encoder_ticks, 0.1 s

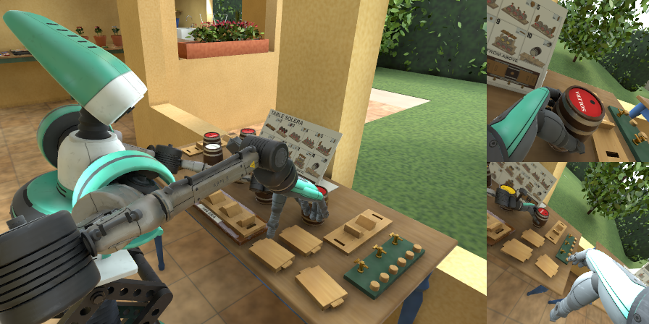R joints 73 137 -45 136 116 -57 9, 323 -403 306, 0 0 -100, 100 0 0, 96, tips 15 -12 123, 21 106 124, 4 106 125, -13 107 122, -28 104 102. L joints 71 -3 -76 43 16 -17 119, 711 -173 70, 25 -84 -49, -96 -29 0, 88, tips 16 5 125, 20 -98 125, 3 -98 125, -13 -95 122, -27 -90 109. Torso joints 205. Base. Camera -100 -756 712, 57 69 -44, 78 -63 2
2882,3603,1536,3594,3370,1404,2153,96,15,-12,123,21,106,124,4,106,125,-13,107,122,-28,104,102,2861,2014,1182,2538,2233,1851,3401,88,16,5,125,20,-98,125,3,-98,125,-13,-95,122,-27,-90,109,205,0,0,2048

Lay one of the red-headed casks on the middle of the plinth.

2885,3605,1538,3594,3373,1402,2152,96,15,-12,123,21,106,124,4,106,125,-13,107,122,-28,104,102,2886,2035,1155,2578,2248,1829,3428,73,16,-41,124,20,-71,126,4,-80,124,-13,-86,122,-28,-91,108,204,0,0,2048
